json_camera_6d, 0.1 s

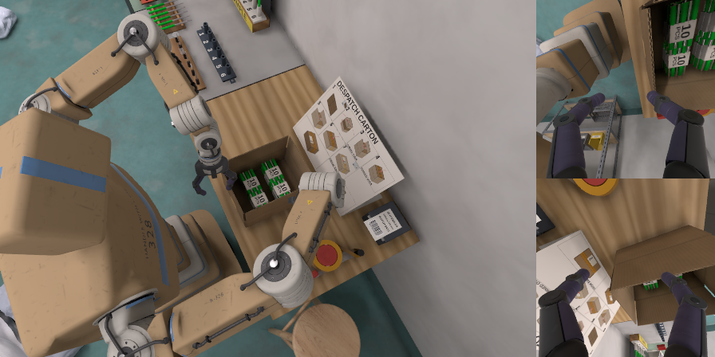R 132 68 939, -5 15 99, -100 2 -6, 104, tips 0 -61 146, 0 60 147. L -160 33 933, -4 60 80, 96 -20 20, 60, tips 0 39 146, 0 -38 146. Base. Camera 1133, 4 -35 -94
{"right": {"position": [0.132, 0.068, 0.939], "rotation": [0.032, 0.989, -0.147, -0.998, 0.024, -0.056], "gripper": 0.104, "thumb": [0.000, -0.061, 0.146], "index": [0.000, 0.060, 0.147]}, "left": {"position": [-0.160, 0.033, 0.933], "rotation": [-0.276, -0.775, 0.568, 0.960, -0.198, 0.198], "gripper": 0.060, "thumb": [0.000, 0.039, 0.146], "index": [0.000, -0.038, 0.146]}, "base": [0.000, 0.000, 0.000]}

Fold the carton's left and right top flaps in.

{"right": {"position": [0.132, 0.067, 0.939], "rotation": [0.032, 0.989, -0.146, -0.998, 0.024, -0.055], "gripper": 0.105, "thumb": [0.000, -0.061, 0.146], "index": [0.000, 0.060, 0.147]}, "left": {"position": [-0.160, 0.032, 0.934], "rotation": [-0.276, -0.775, 0.568, 0.960, -0.197, 0.198], "gripper": 0.060, "thumb": [0.000, 0.039, 0.146], "index": [0.000, -0.038, 0.147]}, "base": [0.000, -0.027, 0.116]}
